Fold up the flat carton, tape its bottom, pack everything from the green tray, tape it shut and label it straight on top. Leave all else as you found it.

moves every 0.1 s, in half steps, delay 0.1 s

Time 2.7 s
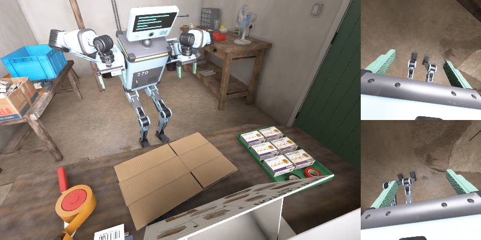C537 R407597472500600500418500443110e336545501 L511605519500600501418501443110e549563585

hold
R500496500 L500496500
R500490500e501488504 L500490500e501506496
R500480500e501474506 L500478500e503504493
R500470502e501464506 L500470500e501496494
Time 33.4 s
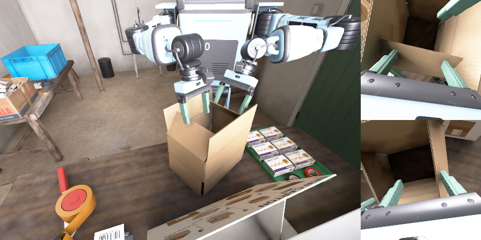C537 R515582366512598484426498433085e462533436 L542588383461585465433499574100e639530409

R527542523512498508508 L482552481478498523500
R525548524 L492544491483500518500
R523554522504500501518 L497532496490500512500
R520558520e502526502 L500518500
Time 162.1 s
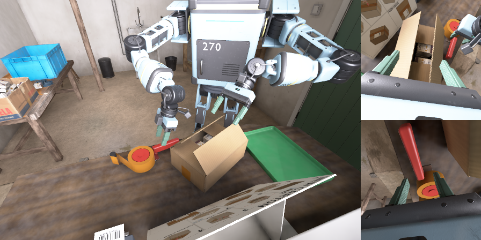C537 R475630386471595486544500410056e451549452 L541595381446570453435500576093e647553402

R481562496
R485552495
R487544495500500500460
R491526496500500500460
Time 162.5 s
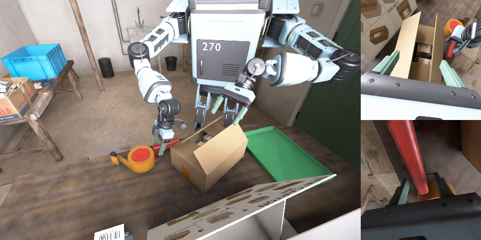C537 R471642384471595486544500410055e454556452 L541595381446570453435500576093e647553402

R498510498500498500460
R500500500500500500460
R500500502500500500500
hold
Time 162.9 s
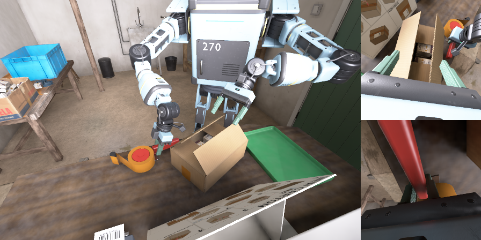C537 R471643384471595486544500410022e454556452 L541595381446570453435500576093e647553402

R500500500
hold
R500494500
R500466500
R501430496498502498500e478456500
R507404486487508496500
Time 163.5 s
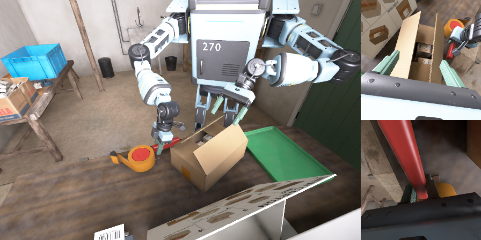C537 R471639384472595486544500410022e451552452 L540595381446570453435500576093e647553402

R514396479476516491500
R522392469468522484500
R527388460463528479500
R531388451464532473500
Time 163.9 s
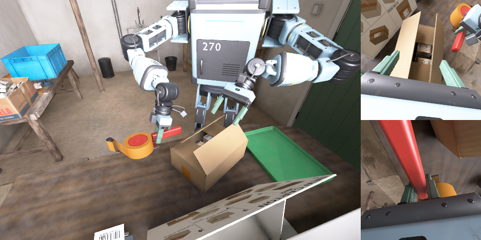C537 R475616379478593472531480407022e444543456 L540595381446570453435500576093e647553402

R533390442465532468500e492470500
R538396433469532465500e502474491
R545404428473532458500e513484485
R549412421476532450500e521494482
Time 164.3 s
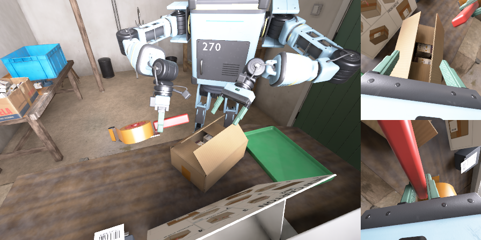C537 R483594367492589454499454411022e444538455 L540595381446570453435500576093e647553402

R551418418478530443500e524502479
R554428422481524436500e525514481
R555434428480520433500e524524485
R549442441480514429500e515534495
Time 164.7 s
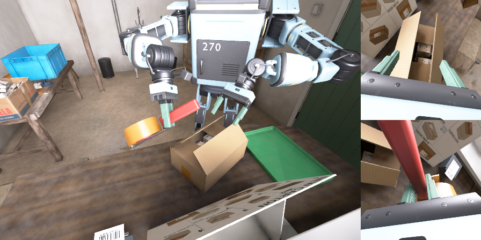C537 R494577349520578441459452422022e450541451 L540595381446570453435500576093e647553402

R540454457480510431500e507544505
R525466474481508436500e497552515
R518472488481506445500e494554522
R510480500481504455500e493554526
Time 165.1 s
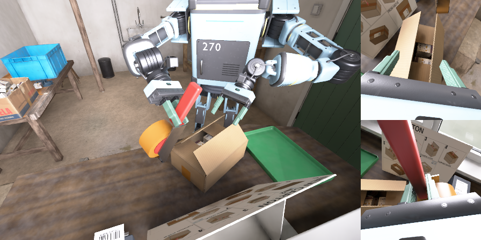C537 R501568341549551429433470432022e450552453 L540595381446570454435500576093e647554402

R505482505482504463500e495546525
R499492504489504478500e497528517
Re499510504
hold
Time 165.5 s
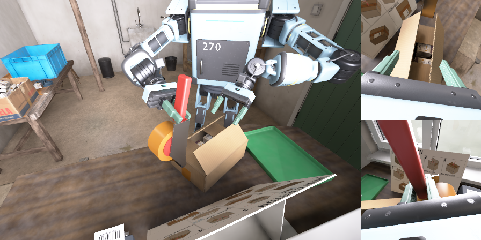C537 R502565341556531424425480437022e450558457 L540595381446570453435500576093e647553402

hold
R500536502505498497500 L497532505502498500500
R499572504509496492500 L494564509
R496590503509498492500 L496574509
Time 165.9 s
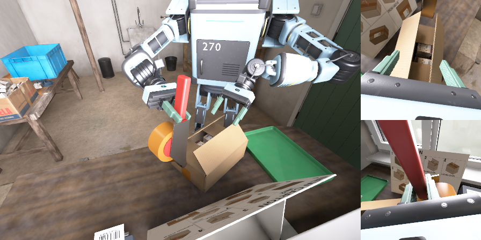C537 R502570342558533425426483435022e452562457 L540600382447571454434500575093e646557403

R495574497505500495500 L499558504e496526509
R497568496503500495500 L500550502
R498568498503500495500 L503552504500500498497
R500552502 L502552502
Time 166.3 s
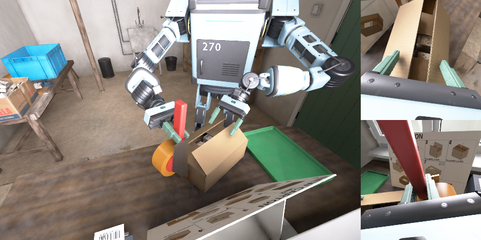C537 R501587341560532427426489434022e458570458 L539611383446570453434500575093e645563405

R505532505502500500500 L502550500
R508516509 L502538502
R515506513
R513500512
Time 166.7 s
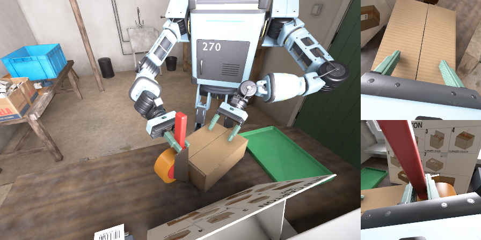C537 R502593342560533427426488434022e458573459 L539617383446570453434500576090e645566407

L506516501504498497503
hold
hold
hold
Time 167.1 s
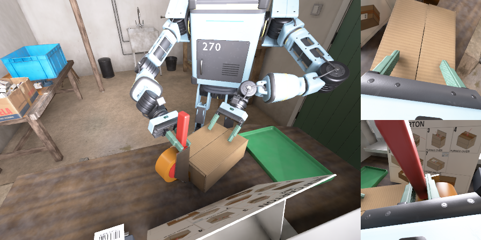C537 R503594343560533427426488434023e458573459 L539617383446570453434500575093e645566407

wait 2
R504492499
R506474501
R509452504502500498500e475474499
R509440506500500500500e471468498
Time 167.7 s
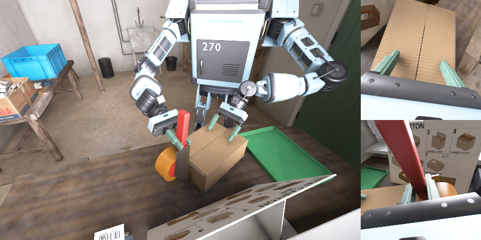C537 R503589343559533426426487434023e456571459 L539617383446570453434500575093e645566407

R507440507500500500500e475468497
R509440504500500500500e479470496
R509442506500500500500e481470498 L504516499
R514450509498500500500e482474500
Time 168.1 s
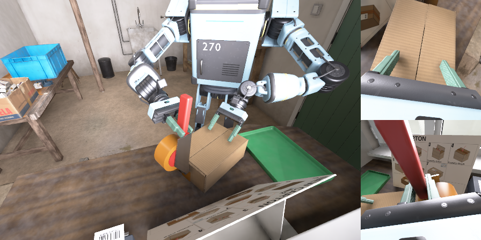C537 R504577344558533426426484435023e451564459 L539617383446570453434500575093e645566407

R517456513496500501500
R522472518496500503500
R527480523497500505500
R534490528495498505500
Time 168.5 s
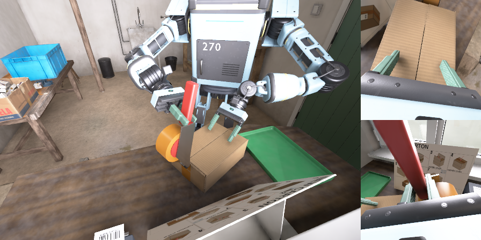C537 R508571348556532424427478436023e447561460 L539617383446570453434500575093e645566407

R536498529493498505500
R539502533495500505500
R542504536495500507500
R549508541495498507500
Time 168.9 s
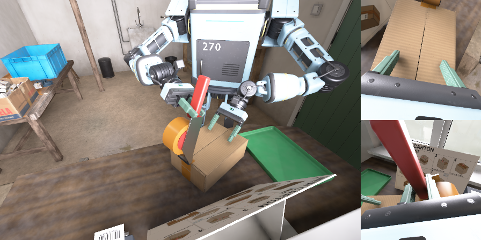C537 R516570354554531422429467438023e447563462 L539617383446570453434500575093e645566407

R549512541493498507500
R549512541492500510500
R547512542492500510500
R547510542494500509500
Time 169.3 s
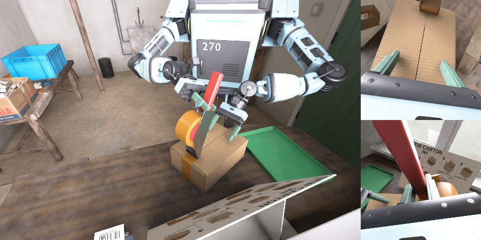C537 R526571363552529420432457440023e450572465 L539617383446570453434500575093e645566407

R547510540494500509500
R529508523
R509506506
hold
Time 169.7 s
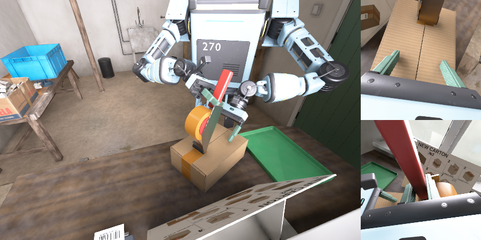C537 R532572369551529419434452442023e453576467 L539617383446570453434500575093e645566407

hold
L509482504503506493500
L515454505504514489500e515448481
L511456492503536483500e515424473
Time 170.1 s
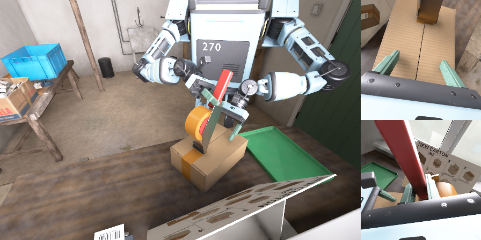C537 R532572368551529419434452442023e453576466 L541612383446573458440502580093e646561405

L507488486505556476500e505418473
L507502482505560476500
L507500482505556483500
L507504484505552487500
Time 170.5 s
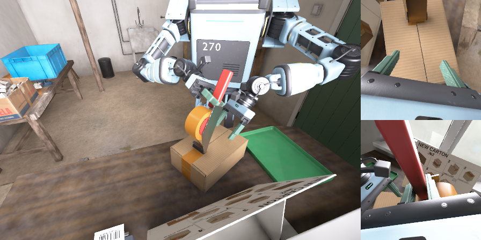C537 R532572368551529419434452442022e453576467 L543611380445582481474506597093e646546400

L507504484504550489500
L505502485504548491500
L507502486505548495500
L507502486505550497500
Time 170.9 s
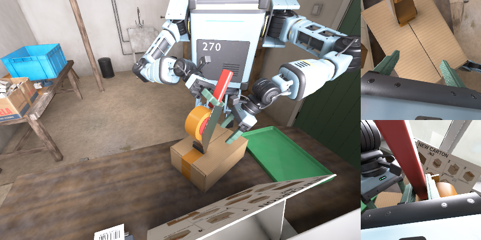C537 R532572369551529419434452442022e453576467 L544612376448585503510503599093e643542398

L507504486506554499500
L507502484507560503500
L509502484507562505500
L511502484508566509500
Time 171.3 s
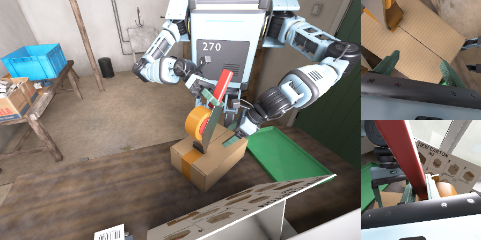C537 R532572369551529419434452442022e453576467 L546612373453584528550499586093e635547397

L509504484511564512500
L506516489508542511500
R503506504500500500500 L503530495503518505500
R520510518498500502500 L504540497
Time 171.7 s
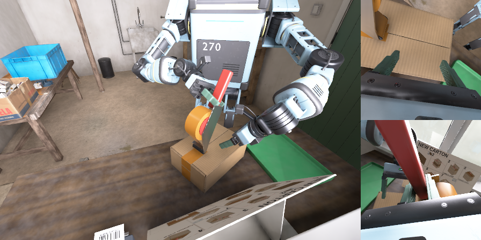C537 R532572369551529419434451442022e453576467 L547614370459578547575500566093e623552397

R540512535495500505500 L502538498e488512502
R549514543495500507500 L502524500
R549514543495500507500 L502522500
R551514541495500507500e528530509
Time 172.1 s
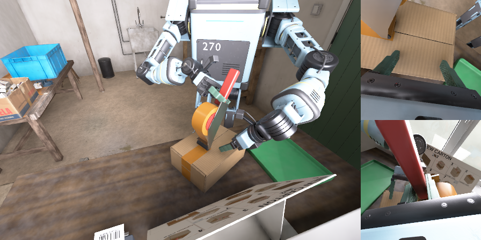C537 R541573377548527417438443446022e458583469 L547617370459578547575500566092e621553397

R551516541495500507500
R551514541495498505500
R549514541495498505500
R549514541495500505500
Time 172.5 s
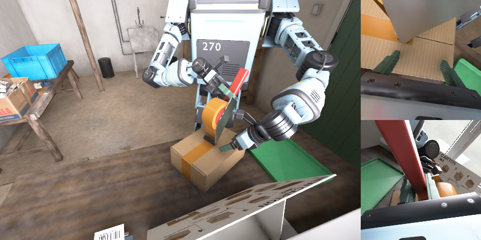C537 R552576386547525415443435450022e465589471 L547617370459578547575500566092e621553397

R551514541495500505500
R551514543495500507500
R549514543495500507500
R549514541495500505500
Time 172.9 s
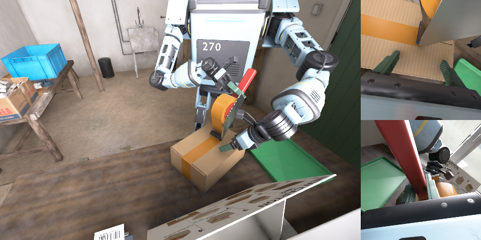C537 R564579397544522413448427455022e474595474 L547617370459578547575500566092e621553397

R549516539495498505500
R549516539495498507500e537518511
R549516541495500507500e537518511
R549516541495500507500
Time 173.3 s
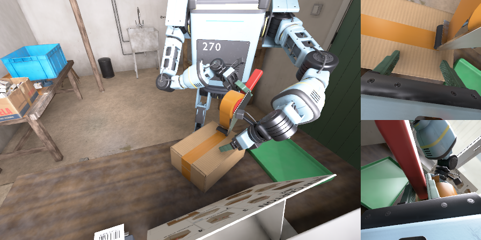C537 R573582405543520412453422459022e482600477 L547617370459578547575500566092e621553397

R547514540495500507500
R539512533495498505500
R531512524495498505500
R527512521497500505500
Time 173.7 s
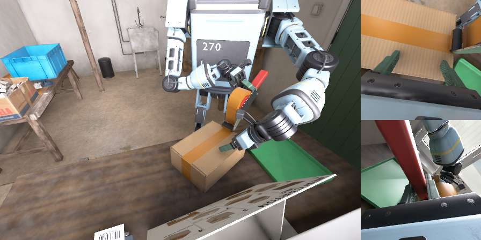C537 R581584412542518411459417463022e489603480 L547617370459578547575500566092e621553397

R524512520497500505500
R521510514491500508500
R515514511490500510500
R512516510492498510500
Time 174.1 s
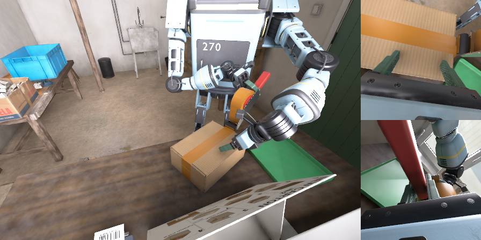C537 R586588416541517410462414467022e493605482 L547617370459578547575500566092e621553397

R512518510492498510500
R512518508490500510500
R509520506490500510500
R507522505492500510500
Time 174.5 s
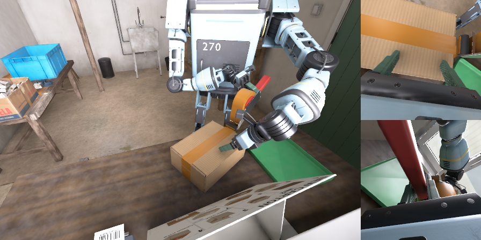C537 R588592418541514410468409472022e494605484 L547617370459578547575500566092e621553397

R504524501492500510500
R500524498493500507500
R495522495493500507500e489498496
R495514495
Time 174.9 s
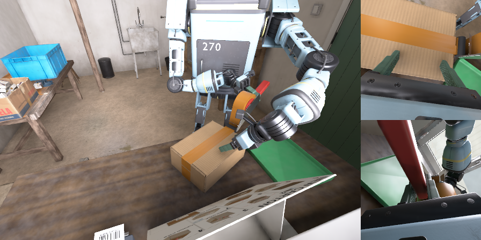C537 R589597419540512409473407476022e493606485 L547617370459578547575500566092e621553397

R497504495
hold
R497498496498500502500
hold
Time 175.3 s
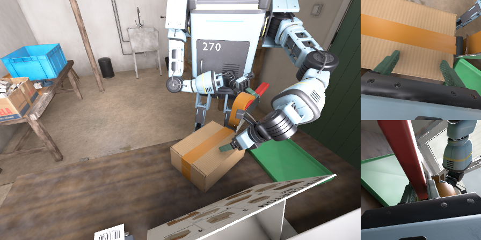C537 R588597418540512409474406477022e493605484 L547617370459578547575500566092e621553397

R499502496
R497516496
R497532495497500505500
R497544495
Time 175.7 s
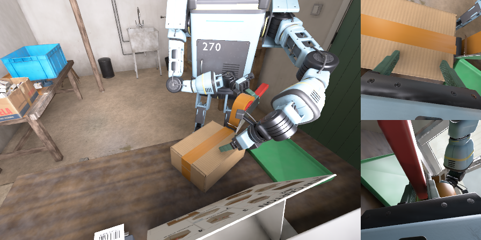C537 R588601418540512409474406476022e492606485 L547617370459578547575500566092e621553397

R495546495
R495548495
R495544495
R490518490502502498500e493498497
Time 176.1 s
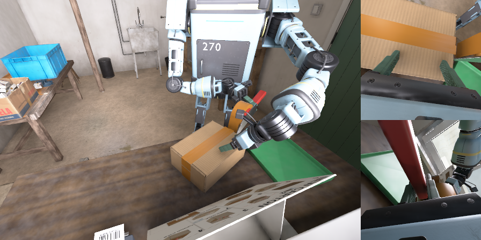C537 R588611418540512409474406476022e492607488 L547617370459578547575500566092e621553397

R484488483508502490500
R482472479512500487500
R480470482512500487500
R482468481512502487500
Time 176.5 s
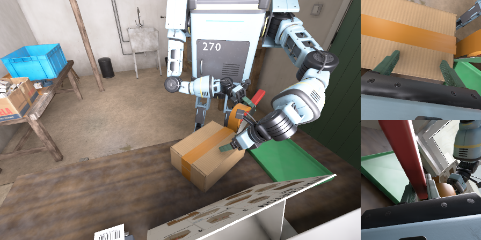C537 R585607416542516411464413467022e489606487 L547617370459578547575500566092e621553397

R482468481512502487500
R484468483512500487500
R482470483511500485500
R482472483509500486500
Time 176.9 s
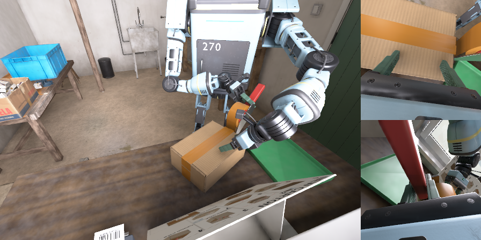C537 R581600412543521412453422458022e487605485 L547617370459578547575500566092e621553397

R480476482510500488500
R480476480510500488500
R479476478512500487500e482488481
R477476478510500488500e480486482
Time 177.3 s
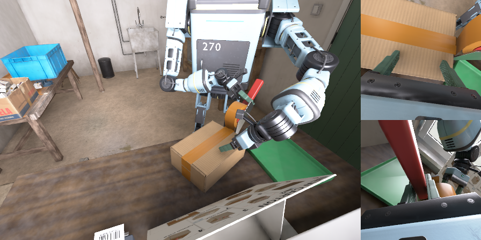C537 R578595409546524414446431452022e483603482 L547617370459578547575500566092e621553397

R477478478510500488500e480488484
R477478478508502490500e483488485
R477478478507502493500e485490487
R484486483503502495500e490492492
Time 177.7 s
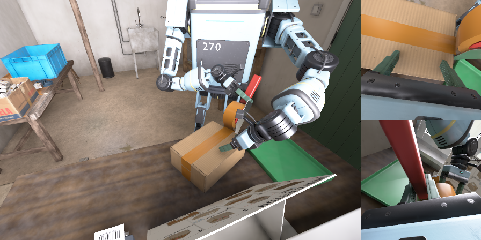C537 R573590405549527417439442446023e479600479 L547617370459578547575500566092e621553397

R495494493e497498496 L504516497
R507496505e510504500 L510488490
R517488515 L516456480
R513470524 L520424476
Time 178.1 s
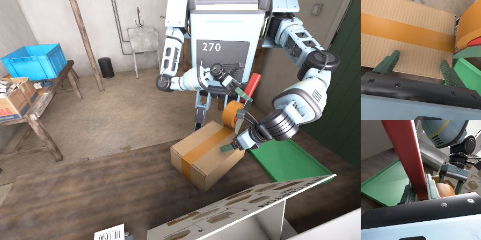C537 R574589406548527416439442446023e481601478 L549613368459578547575500566093e623551396

R500454529 L518422480
R485440529 L512454489
R479430529
R477426529
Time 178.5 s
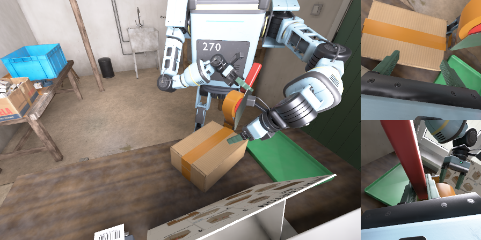C537 R572577412548527416439442446022e481600476 L551602365459579546575500566093e626546395

R479430527e497482474
R485456517e496486480
R495484507
hold
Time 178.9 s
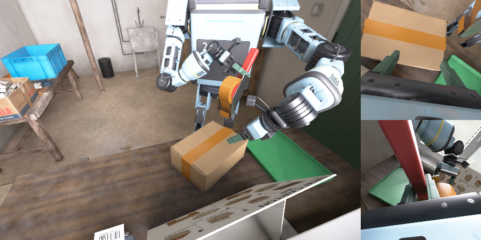C537 R569567416548527417439442446022e481597473 L551603366459579547575500566093e626546395

hold
hold
hold
R500470500
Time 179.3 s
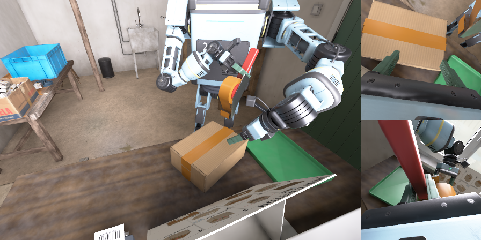C537 R569567416548527417439442446022e481597473 L551602365459579546575500566093e626546395

R500446500
R500456500
hold
hold
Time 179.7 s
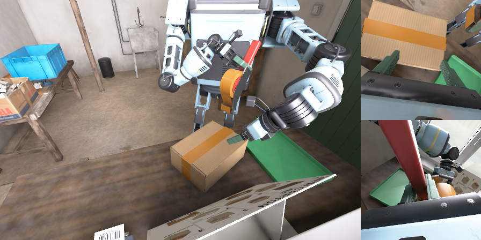C537 R569559416548527417439442446022e485595468 L552602365459579547575500566093e626546395

hold
hold
B503497505
B507491512
R498498498500500500500 B513485521
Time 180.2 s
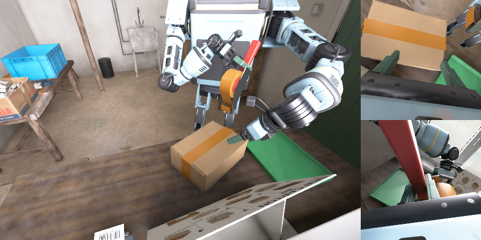C537 R570559416549527417440442446022e483595466 L552602365459579546575500567093e625546396

B518479529
B522474537
R498500498 B526471542
B529468546
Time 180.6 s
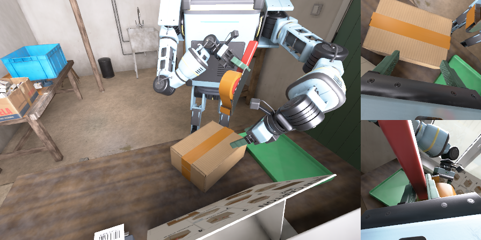C537 R566559412557527422445442440022e475595452 L553602360455579542568500573093e623546397

B530467548
B530466549
B530467548
B528468546
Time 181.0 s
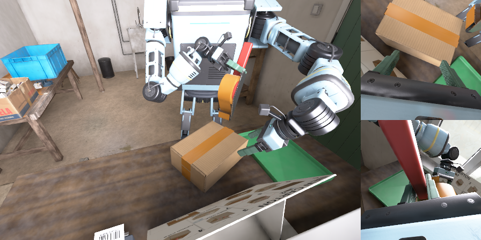C537 R560559404569527432455442432022e465595432 L556602351449579534555500583093e620546399

B526471542
B522475537
B518480529
B513485521
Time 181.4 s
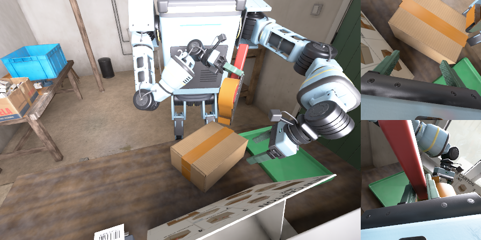C537 R558559399575527440462443427022e460595415 L559603345445579529546500589093e617546400

B507491513
hold
hold
hold
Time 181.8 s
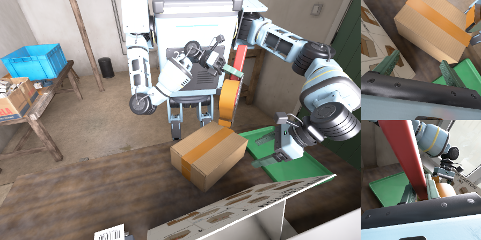C537 R557559397577527442465442426022e459595412 L560603344445579527543500590093e617546401

hold
hold
hold
hold
